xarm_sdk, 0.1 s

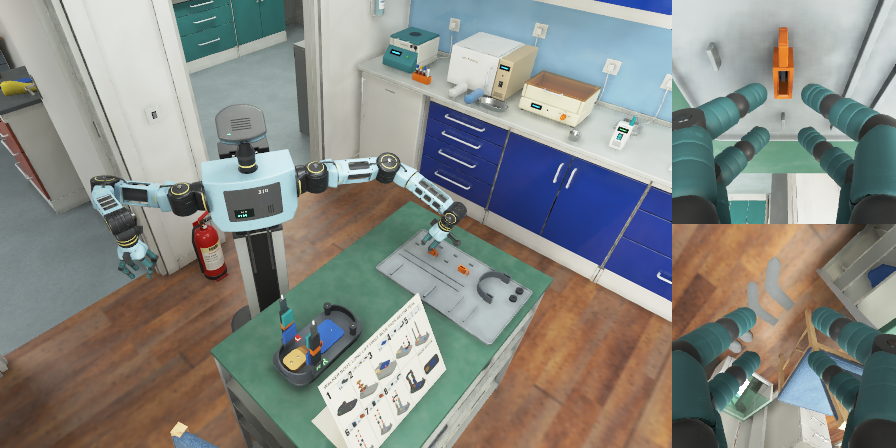R 252 -400 234, 0 0 -100, 26 97 0, 37, tips 19 -27 132, 19 27 131, -19 27 131, -19 -27 131. L 230 666 52, -29 -17 -94, 50 -87 0, 23, tips 19 19 131, 19 -19 131, -19 -19 131, -19 19 131. Base. Camera 1357 -38 1314, -72 20 -67, 27 96 -1
right.set_servo_cartesian([252.2, -399.7, 234.1, 180.0, 0.1, 165.1])
right.set_gripper_position(282)
right.move_thumb(18.6, -26.6, 131.5)
right.move_index(18.6, 26.6, 130.9)
right.move_middle(-18.6, 26.7, 131.2)
right.move_ring(-18.6, -26.8, 131.3)
left.set_servo_cartesian([229.8, 665.8, 52.4, 179.8, 20.0, 30.0])
left.set_gripper_position(171)
left.move_thumb(18.5, 19.4, 131.0)
left.move_index(18.6, -19.3, 130.9)
left.move_middle(-18.6, -19.0, 131.2)
left.move_ring(-18.6, 18.9, 131.3)
base.move(0.0, 0.0, 0.0)

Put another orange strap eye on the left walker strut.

right.set_servo_cartesian([252.3, -399.7, 234.1, 179.9, 0.1, 165.1])
right.set_gripper_position(283)
right.move_index(18.6, 26.7, 130.8)
right.move_middle(-18.6, 26.8, 131.2)
right.move_ring(-18.6, -26.8, 131.2)
left.set_servo_cartesian([229.1, 665.7, 35.5, 179.9, 20.0, 30.1])
left.set_gripper_position(174)
left.move_thumb(18.5, 19.6, 131.0)
left.move_index(18.6, -19.7, 130.8)
left.move_middle(-18.6, -19.3, 130.9)
left.move_ring(-18.6, 19.2, 130.9)
